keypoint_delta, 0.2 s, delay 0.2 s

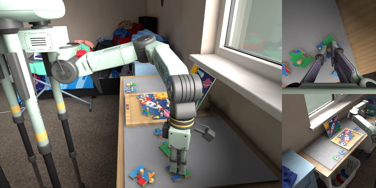R 99 415 411, 1 100 0, -34 0 -94, 9. Base. Camera 452, -1 41 91, 100 3 0

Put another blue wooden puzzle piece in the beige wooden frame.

R500478501499499496501499505 B500500500
